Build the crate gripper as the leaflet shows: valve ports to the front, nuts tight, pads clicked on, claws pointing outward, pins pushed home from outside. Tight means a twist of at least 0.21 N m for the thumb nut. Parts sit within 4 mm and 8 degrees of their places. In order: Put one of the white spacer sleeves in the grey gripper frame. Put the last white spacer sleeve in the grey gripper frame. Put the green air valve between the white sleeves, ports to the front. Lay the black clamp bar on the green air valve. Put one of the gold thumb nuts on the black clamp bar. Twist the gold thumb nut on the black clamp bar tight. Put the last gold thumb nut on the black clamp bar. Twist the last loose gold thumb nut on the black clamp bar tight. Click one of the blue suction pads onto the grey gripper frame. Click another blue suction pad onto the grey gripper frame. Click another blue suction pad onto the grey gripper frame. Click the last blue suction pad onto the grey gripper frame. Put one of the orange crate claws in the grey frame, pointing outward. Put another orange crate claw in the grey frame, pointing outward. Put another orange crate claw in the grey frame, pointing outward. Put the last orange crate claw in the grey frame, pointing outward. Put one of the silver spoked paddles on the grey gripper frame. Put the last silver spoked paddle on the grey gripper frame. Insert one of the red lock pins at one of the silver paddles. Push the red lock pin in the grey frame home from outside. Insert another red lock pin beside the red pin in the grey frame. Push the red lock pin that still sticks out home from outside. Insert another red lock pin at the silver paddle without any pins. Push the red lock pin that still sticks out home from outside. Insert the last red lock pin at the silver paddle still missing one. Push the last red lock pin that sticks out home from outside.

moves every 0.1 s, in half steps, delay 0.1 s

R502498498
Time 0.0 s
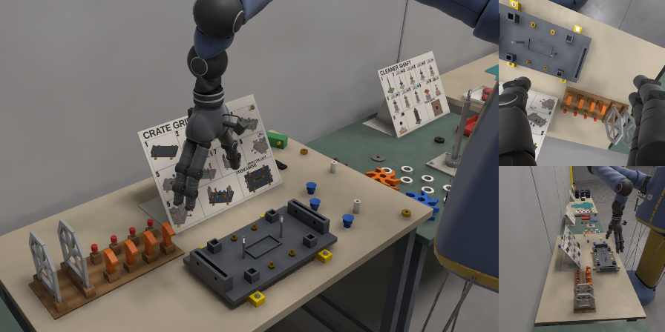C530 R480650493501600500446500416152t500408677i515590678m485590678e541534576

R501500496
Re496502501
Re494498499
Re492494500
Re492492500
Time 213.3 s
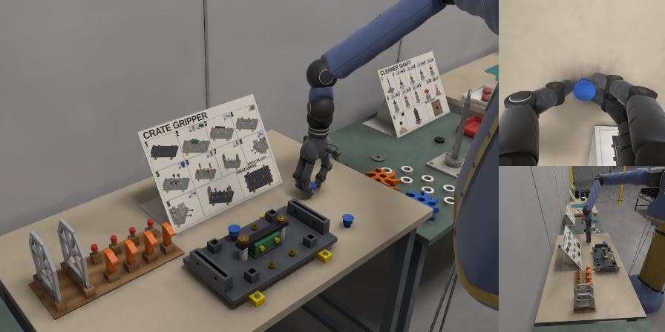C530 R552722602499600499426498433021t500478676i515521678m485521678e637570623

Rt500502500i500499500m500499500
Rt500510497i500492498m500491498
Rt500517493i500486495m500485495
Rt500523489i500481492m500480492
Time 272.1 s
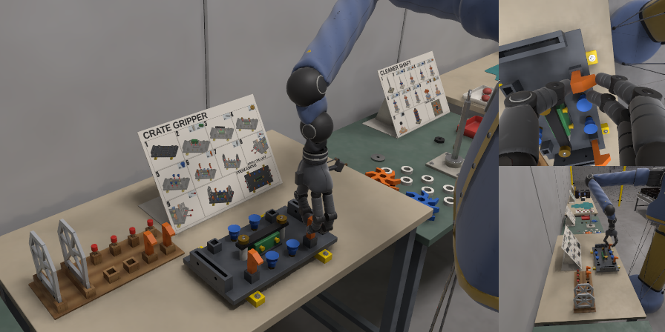C530 R542700524503600496542494409026t500475677i515530679m485518677e581566614

Rt500497499i500503499m500504500
Rt500496499i500504499m500505500
Rt500493500i500506500m500510501
Ri500502500m500510501
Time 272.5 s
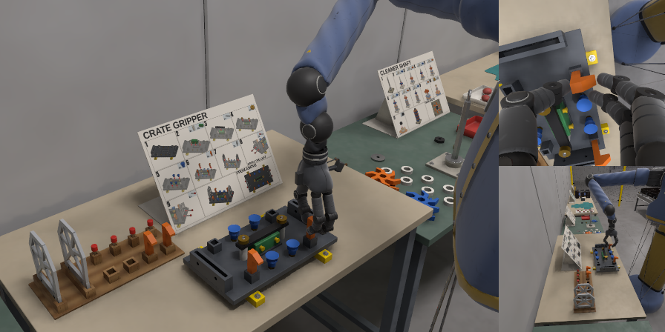C530 R542700524504600495542494409034t500471676i515533678m485523677e581566614

Ri500498500m500508501
Ri500497500
hold
hold
R502472498t500498500i500501500m500502500
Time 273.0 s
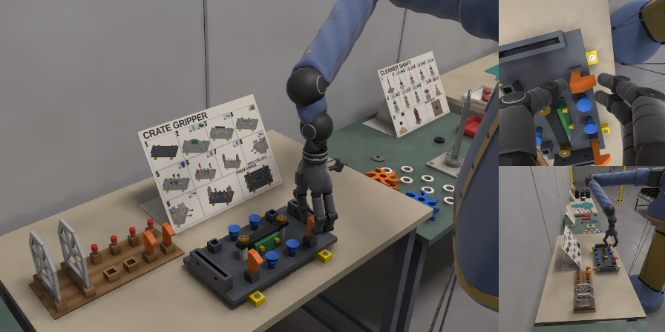C530 R542700524504600495542494409043t500467676i515533678m485531678e581566614

R500446498i500501500
R497426496
R491420496e509452502
R458420492e489446496
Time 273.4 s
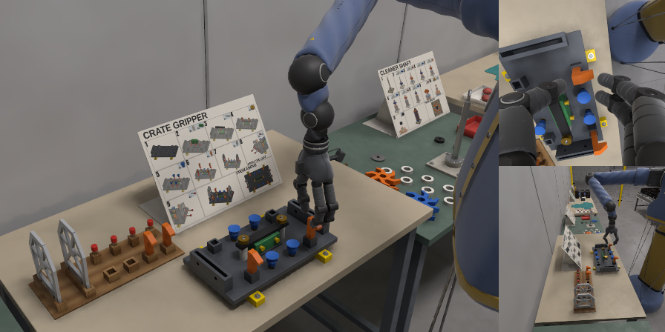C530 R541691524503600495542495409046t500465676i515533678m485533678e583561615

R422428489e459450480
R393458485502498500500e435466470
R376488484e426488466
R372500485e423496461
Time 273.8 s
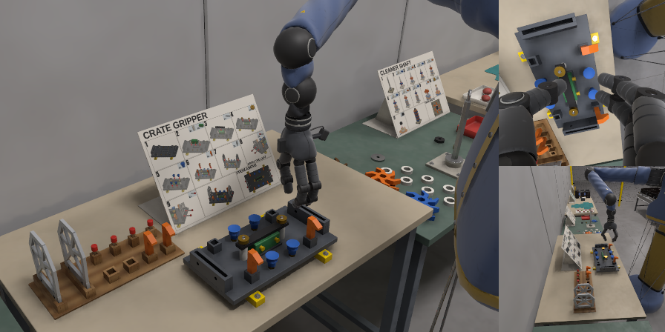C530 R527678523503600496543495410046t500465676i515534678m485533678e574551611

R373504487e421500455
R374504485503498504500e423500454
R374504485e427504454
R376506484e428510449
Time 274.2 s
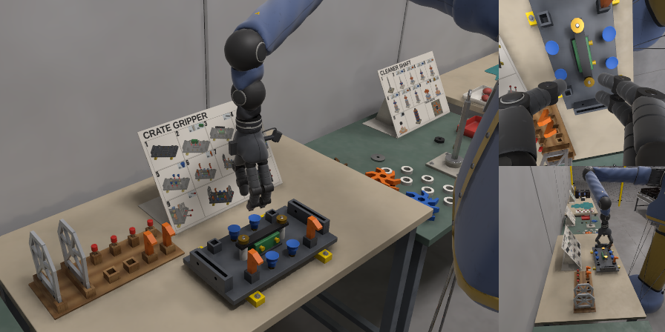C530 R499679521504600496543495410046t500465676i515534678m485533678e556550601

R374506485e428508445
R374504485503498504500
R372504485
R374508483
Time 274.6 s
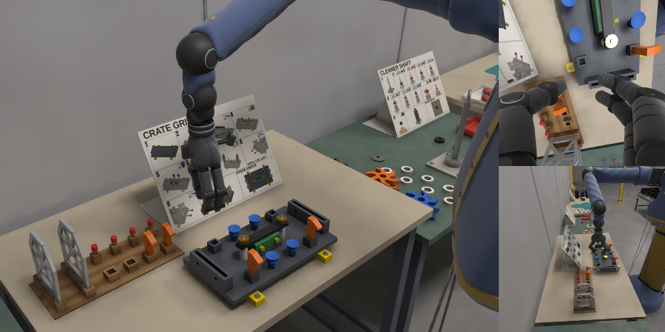C530 R472680518503600497544496410046t500465676i515534678m485533678e540550589

R377514486501500506500e433516430
R393538487
R416562491
R450568494503500504500
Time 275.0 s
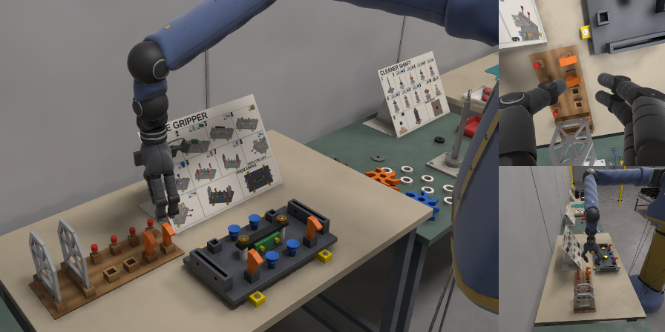C530 R446685516502600498545497411046t500465676i515534678m485533678e525554574

R479562496
R498536498
hold
hold
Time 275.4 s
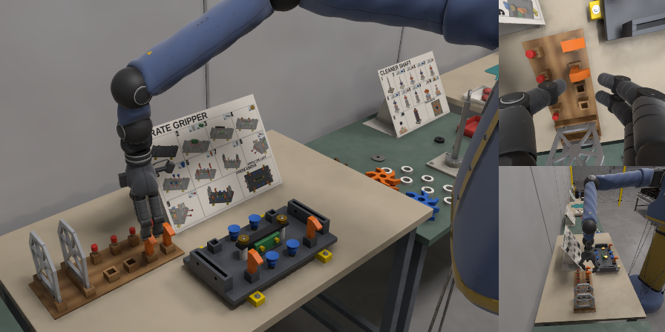C530 R438698515502600499545498411046t500465676i515534678m485533678e520563568

hold
R500512498500500500500
R498526498
R500532498500500498500
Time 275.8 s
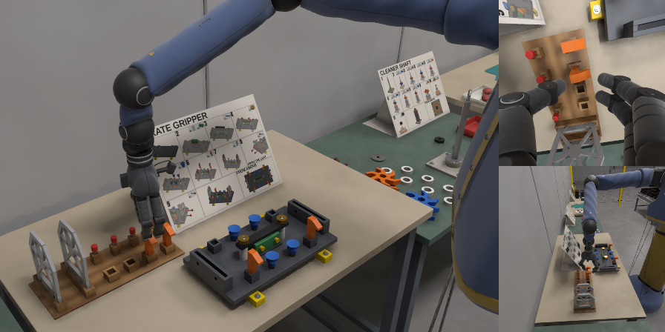C530 R438699515501600499545498411046t500465676i515534678m485533678e520563568

R502530498
R502528498e494522489
R502524498e494516489
R502514498
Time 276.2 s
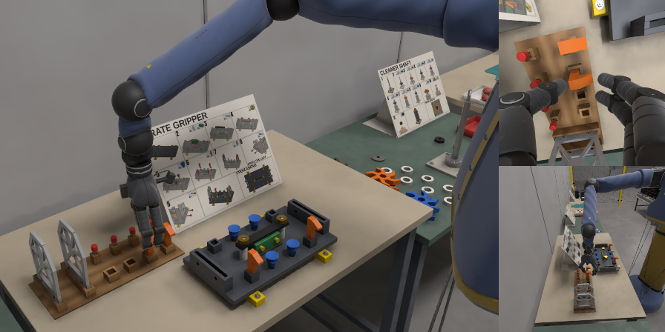C530 R438706516502600498545497411046t500465676i515534678m485533678e519568566

hold
hold
hold
Rt500508500i500492500m500492500
Rt500503500i500498500m500499500
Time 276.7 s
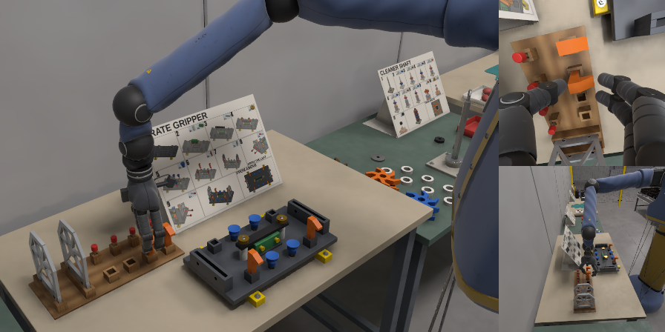C530 R438708516502600498545498411046t500465676i515534678m485533678e518569566

Rt500511497i500491498m500492498
Rt500505500i500495500m500496500
hold
Rt500497501i500501500m500498501
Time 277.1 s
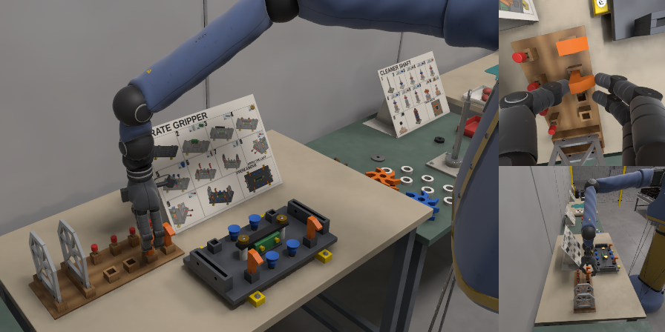C530 R438708516502600498545498411032t500473675i515528678m485527677e518569566

Rt500501500i500498499m500500501
Rt500511496i500490497m500493498
Rt500522492i500484495m500486495
R502496498t500526490i500479494m500482494
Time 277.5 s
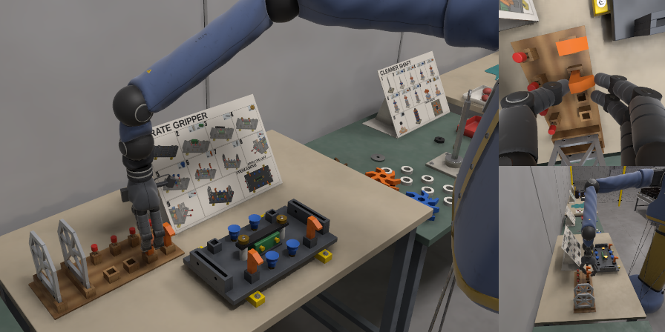C530 R438708516502600498545498411031t500473676i515528678m485525678e518569566

R502490498t500521492i500478493m500488496
R502482498t500517493i500475492
R501476496t500512496i500478494m500501501
R501470496t500509497i500481495m500505502
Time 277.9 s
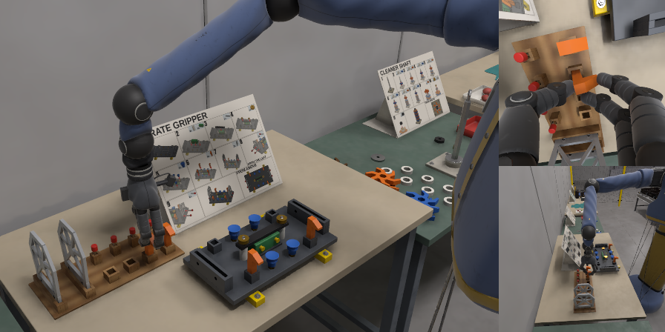C530 R438707516502600498545498411018t500479675i515531679m485509672e519568566

R502466498t500507498i500483495m500507503
R502466498t500505499i500484496m500507503
R502476498t500504499i500486496m500506502
R502488498t500503499i500487497
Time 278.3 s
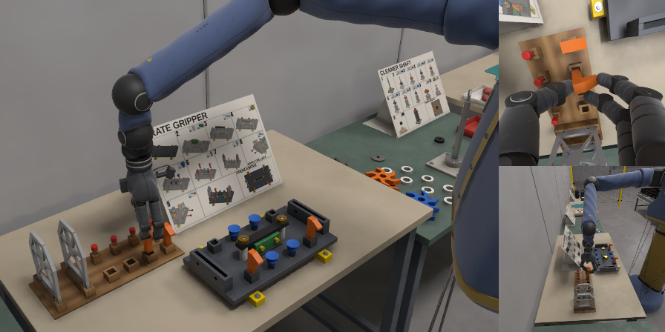C530 R438701516502600498545498411022t500478676i515531679m485515675e519564567

Ri500488497m500503501
hold
Rt500506498i500488497
R504482497500498500500i500487497
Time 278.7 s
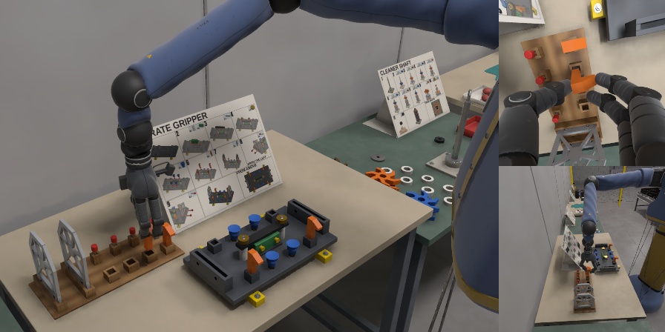C530 R438699516502600498545498411026t500475676i515529679m485519676e519564568

R506452499500496500500
R515422503500486500500
R529402512500470500500i500488497e521428524
R545410519500452498500
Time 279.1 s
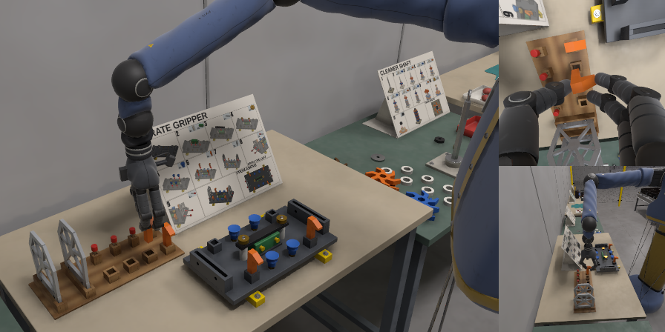C530 R439691516502600498549498413026t500475676i515528679m485519677e521558570

R557436527502438498500
R565466530502430498500
R565484530500426498500
R565494530499426496500e535468530
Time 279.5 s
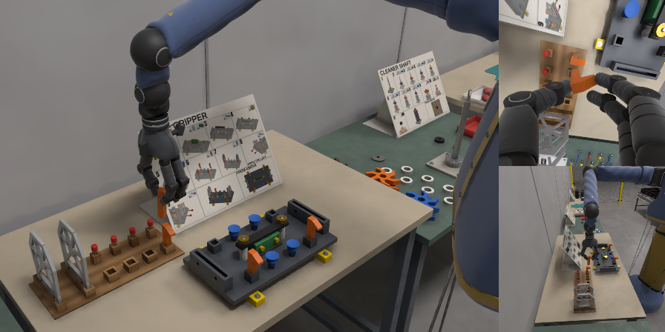C530 R451677522502600500581498441026t500475676i515528679m485519677e529544578

R566498531502428498500
R563496530502430498500
R565494530502428498500i500489497
R565496530502428498500t500506498e536474527
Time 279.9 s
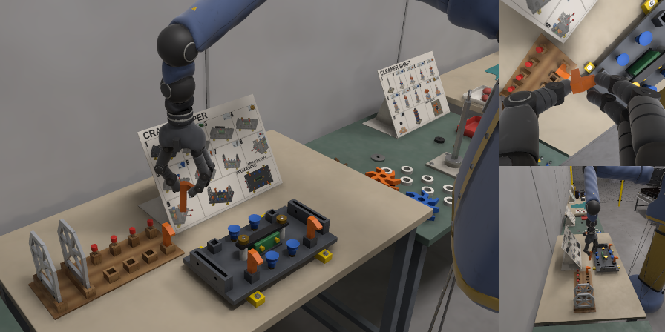C530 R464677529503600501600497491026t500475676i515528679m485519677e537537585

R565496530500428498500e544492536
R565496530502428498500e550510543
R568498531502428498500
R565496530502428498500e554512542
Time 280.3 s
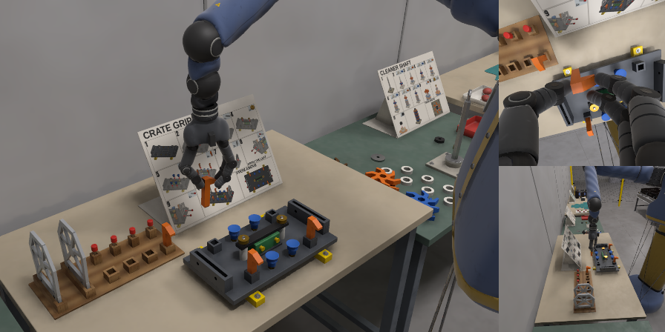C530 R478677536503600503590496543026t500475676i515528679m485519677e547534592

R565496530502428498500e561522547
R565498530502428498500e565530548
R565498530502428500500e571532549
R565498530502428500500
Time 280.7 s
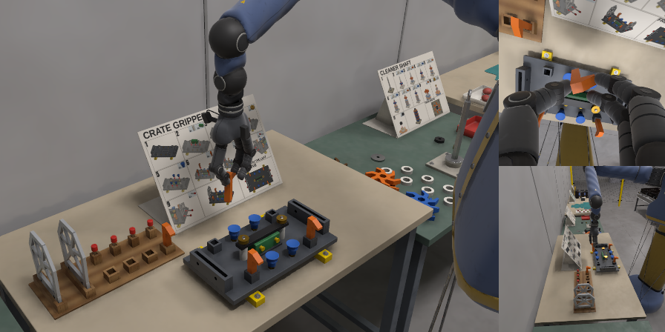C530 R492676542501600504556496583026t500475676i515528679m485519677e560537602

R565498530502428498500
R565496530502428498500
R565500530502428500500e579518537
R563516528502432500500e581542538
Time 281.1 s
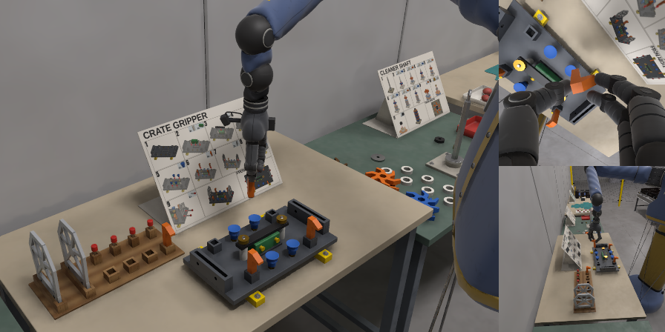C530 R506676549499600505505495600026t500475676i515528679m485519677e575539610

R559544527502438500500
R543562520502454500500
R522564508502474500500
R508548500
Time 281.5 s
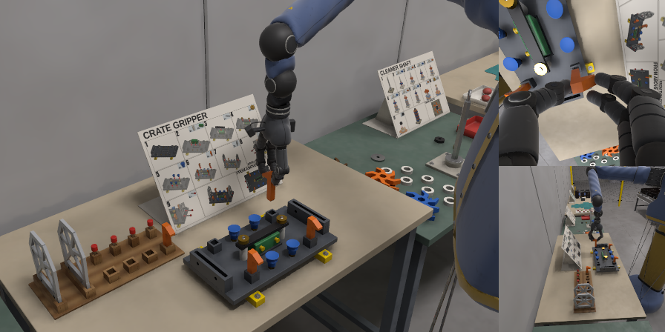C530 R517685555496600505462494592026t500475676i515528679m485519677e588548616

R504520497500498500500
hold
R504494497
hold
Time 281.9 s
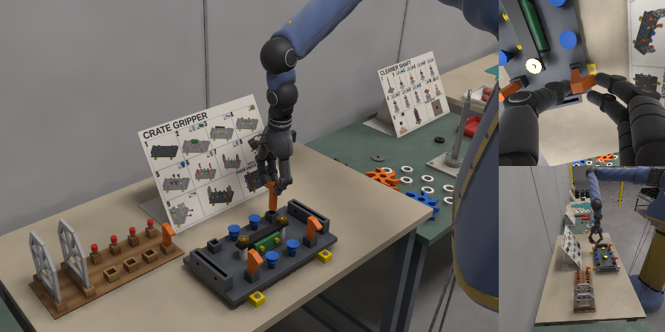C530 R518691555497600505457494590026t500475676i515528679m485519677e588551616

R500500498
R500508498500500502500
R499514496
R501512496
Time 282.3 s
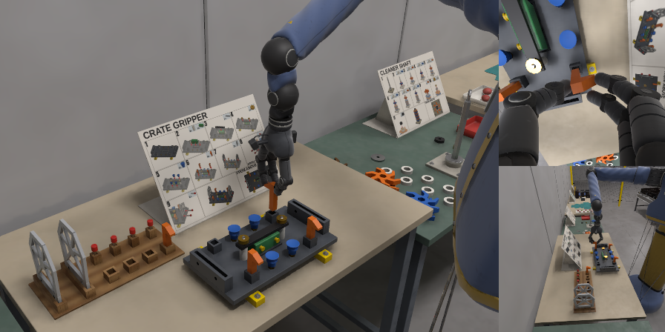C530 R518692556496600505458494590026t500475676i515528679m485519677e588552616

R501508496
R504506497
R504504497
hold
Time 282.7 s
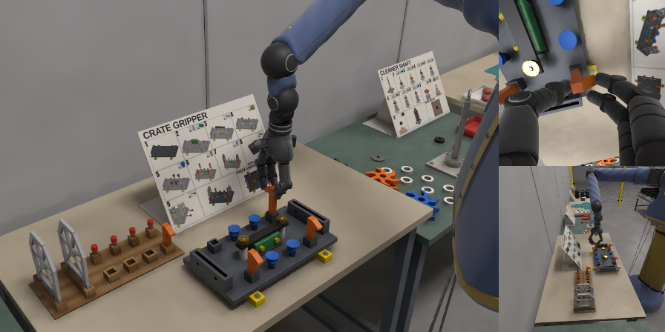C530 R518695555496600505458494590026t500475676i515528679m485519677e588553616

hold
hold
R500516498e496506499
R502532498
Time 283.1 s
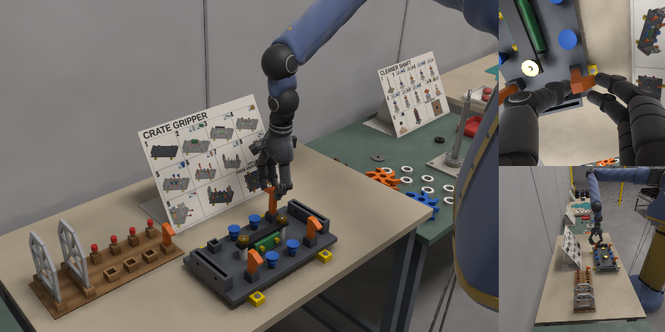C530 R518696555496600505458493590026t500475676i515528679m485519677e588554616

R501524496
R502506498
R502498498
hold
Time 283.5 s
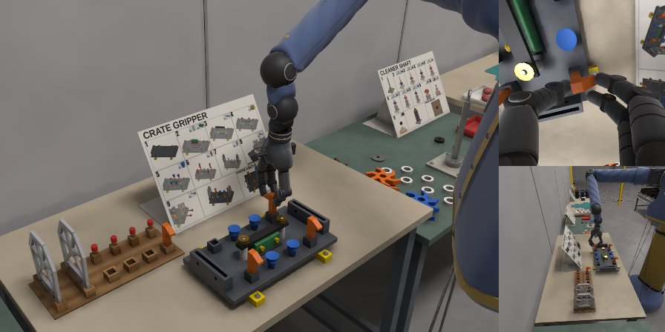C530 R518700556496600505458494590026t500475676i515528679m485519677e586555615

Rt500505499i500491498
Rt500502500i500497499
Rt500499500i500501500m500501500
Rt500498500i500502500m500503500
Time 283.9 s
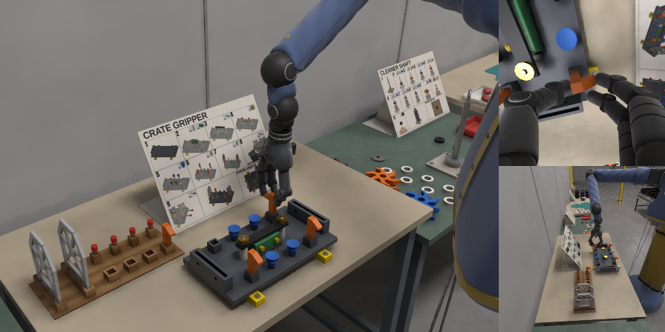C530 R518700555496600505458494590027t500474677i515529679m485519677e586556616

Rt500497500i500503500m500504500
Rt500496500i500504500m500505500
Rt500494500i500505500m500510501
Ri500501499m500509501
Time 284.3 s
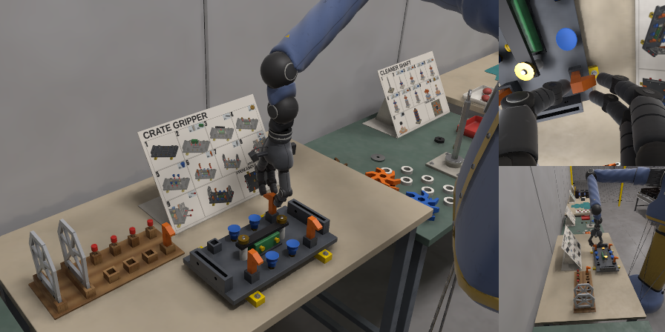C530 R518700555496600505458494590035t500471677i515533679m485523677e586556616

Rm500507501
Rm500504501
Rt500499500
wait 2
R502472498t500499500i500501500m500502500
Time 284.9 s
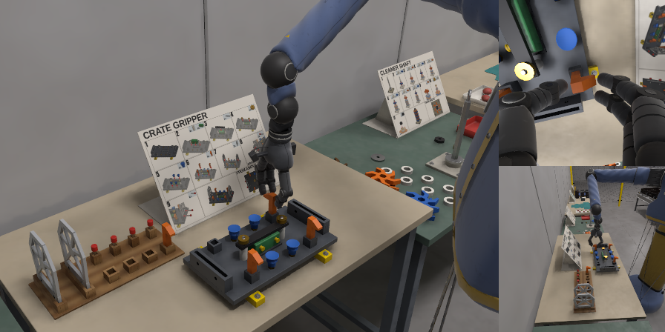C530 R518700555496600505458494590044t500466677i515533678m485532678e586556616

R501448496
R499428496m500501500
R492420491e513462502
R465420481e480456490
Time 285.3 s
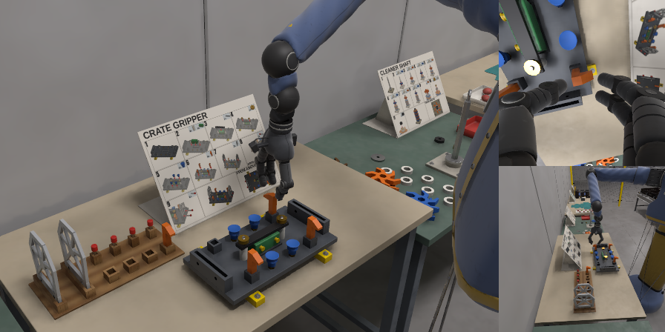C530 R518692555495600505458493590045t500465677i515534678m485533678e589552616

R434430467e444458477
R405458454500498498500e413474463
R392488449499498496500e394492452
R385502446e389502445
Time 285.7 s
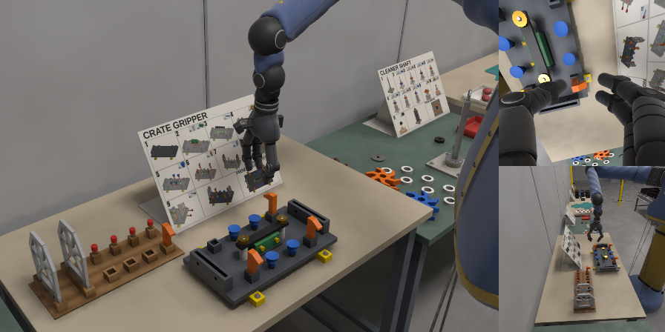C530 R506678550495600505457494590046t500465677i515534678m485533678e578543612

R387506446498498498500e397508444
R391508447498498498500e405510444
R389506447e406514438
R389510447498500500500e406518431
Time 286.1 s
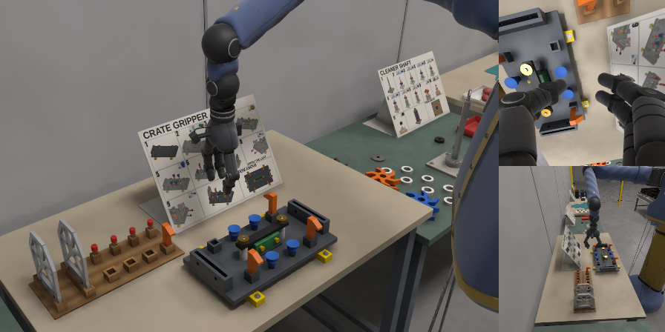C530 R481680539498600503456497590046t500465677i515534678m485533678e554543599

R391518447498498500500
R405540454498498500500
R427564464
R459568480
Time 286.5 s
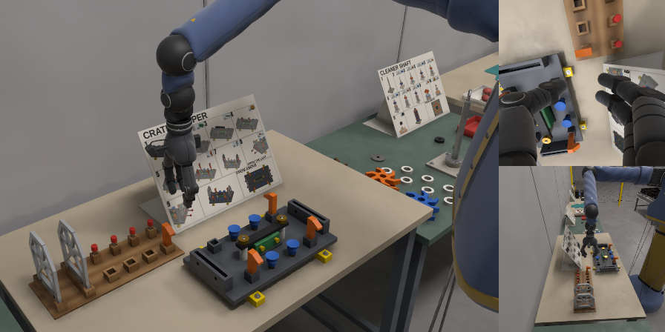C530 R458685529500600502455499589046t500465677i515534678m485533678e535548584

R486558491
R500534498
hold
hold
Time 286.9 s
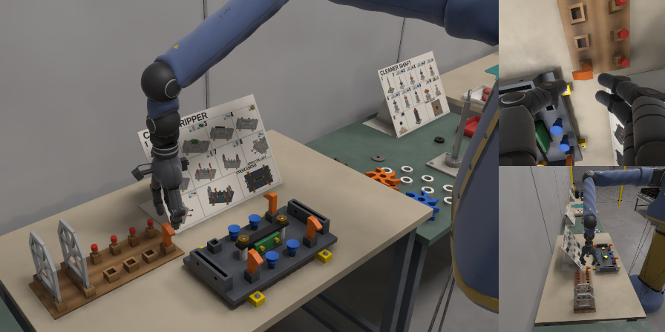C530 R452698526500600502455499589046t500465677i515534678m485533678e529556579

hold
R501512496500500500500
R502526498
R502532498
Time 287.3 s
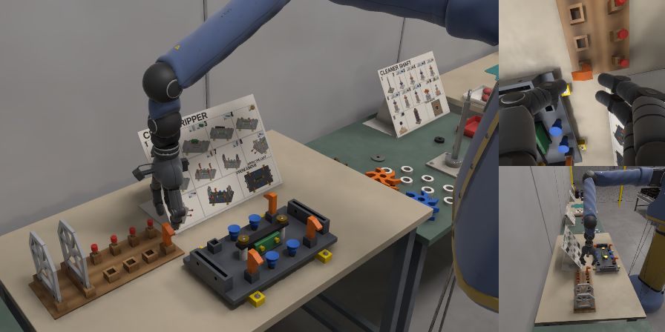C530 R452699526499600502455498589046t500465677i515534678m485533678e529557579

R500528498500502500500
R502528498
R502526498500500500500
R504516497
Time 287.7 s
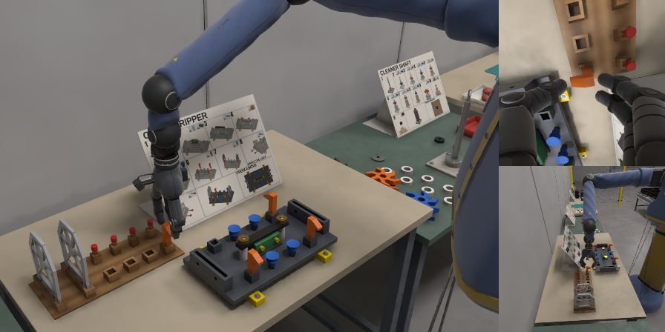C530 R452706527500600501456499590046t500465677i515534678m485533678e528562578

hold
hold
hold
Rt500505500i500491500m500495500
Ri500489500
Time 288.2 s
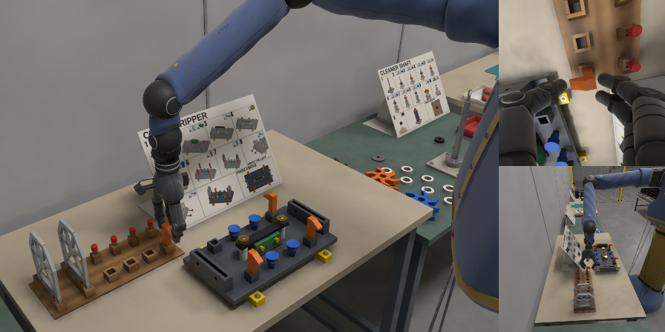C530 R452708527500600501456499590046t500465677i515534678m485533678e528563577

Rt500505500i500495500m500495500
Rt500505500i500495500m500494500
Rt500501500i500499500m500495500
Rt500504499i500495499m500497499
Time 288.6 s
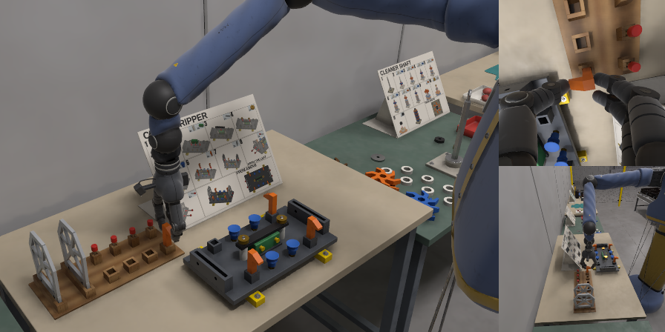C530 R452708527500600501456499590034t500470677i515527679m485528678e528563577

Rt500514495i500488496m500492497
Rt500522491i500481493m500486494
Rt500521492
Rt500518494i500478493m500491498
